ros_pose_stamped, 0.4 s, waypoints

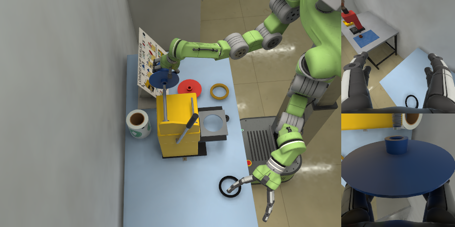R 649 -99 394, 33 -27 -91, 94 0 34, 66, tips 19 -41 146, 18 41 146, -18 41 146, -18 -40 146. L 364 608 532, 57 58 -59, 71 -70 0, 126, tips 18 74 147, 18 -74 147, -18 -74 147, -18 74 147. Base. Camera 572 857 1667, 4 -48 -87, -100 5 -7
right_pose: {position: {x: 0.6485, y: -0.0988, z: 0.3942}, orientation: {x: 0.707, y: 0.673, z: 0.029, w: 0.216}}
right_gripper: {position: 0.0657}
right_thumb: {thumb_x: 0.0186, thumb_y: -0.0408, thumb_z: 0.1462}
right_index: {index_x: 0.0184, index_y: 0.0409, index_z: 0.1465}
right_middle: {middle_x: -0.0184, middle_y: 0.0406, middle_z: 0.1461}
right_ring: {ring_x: -0.0184, ring_y: -0.0404, ring_z: 0.1462}
left_pose: {position: {x: 0.3644, y: 0.6083, z: 0.5317}, orientation: {x: -0.822, y: -0.343, z: -0.420, w: 0.177}}
left_gripper: {position: 0.1261}
left_thumb: {thumb_x: 0.0184, thumb_y: 0.0740, thumb_z: 0.1466}
left_index: {index_x: 0.0184, index_y: -0.0741, index_z: 0.1465}
left_middle: {middle_x: -0.0184, middle_y: -0.0740, middle_z: 0.1466}
left_ring: {ring_x: -0.0184, ring_y: 0.0740, ring_z: 0.1466}
base: {forward: 0.0000, left: 0.0000, turn_left: 0.000}

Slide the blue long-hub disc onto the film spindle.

right_pose: {position: {x: 0.6497, y: -0.0878, z: 0.3950}, orientation: {x: 0.707, y: 0.671, z: 0.025, w: 0.219}}
right_gripper: {position: 0.0509}
right_thumb: {thumb_x: 0.0184, thumb_y: -0.0064, thumb_z: 0.1361}
right_index: {index_x: 0.0184, index_y: -0.0122, index_z: 0.1248}
right_middle: {middle_x: -0.0184, middle_y: -0.0126, middle_z: 0.1246}
right_ring: {ring_x: -0.0184, ring_y: 0.0135, ring_z: 0.1229}
left_pose: {position: {x: 0.3642, y: 0.6085, z: 0.5317}, orientation: {x: -0.822, y: -0.343, z: -0.420, w: 0.176}}
left_middle: {middle_x: -0.0184, middle_y: -0.0741, middle_z: 0.1465}
base: {forward: 0.0000, left: -0.0002, turn_left: 0.000}
